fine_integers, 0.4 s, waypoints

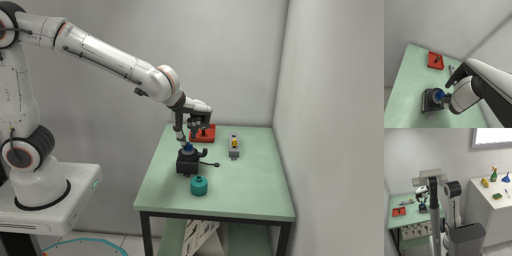R 527 195 950, 4 6 -100, 50 86 7, 21, tips 22 35 177, 22 91 179, 9 63 94, -14 58 84, -31 58 76. Camera 637 -698 1465, -10 88 -47, 99 11 -1
52701,19456,95048,8078,30127,1040,2075,2163,3477,17650,2169,9071,17854,935,6293,9432,-1387,5770,8390,-3128,5763,7591

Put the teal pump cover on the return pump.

52602,19451,97862,8175,30155,1086,4147,2152,2249,17642,2146,10770,17761,874,6188,10354,-1407,5762,9090,-3008,5652,8200
